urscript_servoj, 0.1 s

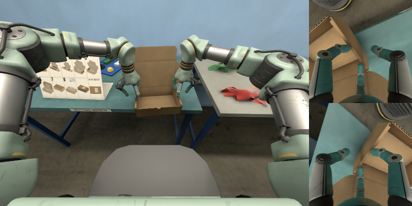R joints 99 27 -96 81 -117 108 104, 563 -151 94, 0 1 -100, -9 100 1, 60, tips 0 -38 147, 31 19 147, -34 19 147. L joints 111 23 -117 87 -93 87 126, 540 120 93, 1 -2 -100, -10 100 -2, 59, tips 0 37 147, 34 -18 146, -32 -18 146. Torso joints 256. Base. Head 0 47. Camera 97 0 491, 68 0 -73, 0 -100 0
servoj([1.7219, 0.4785, -1.6719, 1.4211, -2.0349, 1.8871, 1.8141]) # right
rq_move(148) # right
set_thumb([0.000, -0.038, 0.147]) # right
set_index([0.031, 0.019, 0.147]) # right
set_middle([-0.034, 0.019, 0.147]) # right
servoj([1.9436, 0.3994, -2.0395, 1.5174, -1.6291, 1.5121, 2.2072]) # left
rq_move(149) # left
set_thumb([0.000, 0.037, 0.147]) # left
set_index([0.034, -0.018, 0.146]) # left
set_middle([-0.032, -0.018, 0.146]) # left
set_torso([0.256])
set_base([0.000, 0.000, 0.0000])
set_head([0.0017, 0.8228])

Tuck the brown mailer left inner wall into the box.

servoj([1.7072, 0.4903, -1.6793, 1.4616, -2.0480, 1.8806, 1.8439]) # right
rq_move(135) # right
set_thumb([0.000, -0.037, 0.147]) # right
set_index([0.037, 0.021, 0.149]) # right
set_middle([-0.038, 0.022, 0.149]) # right
servoj([1.9251, 0.3993, -2.0526, 1.5505, -1.6476, 1.4941, 2.2382]) # left
rq_move(146) # left
set_thumb([0.000, 0.038, 0.147]) # left
set_index([0.031, -0.023, 0.149]) # left
set_middle([-0.032, -0.022, 0.148]) # left
set_torso([0.255])
set_base([0.005, -0.001, 0.0029])
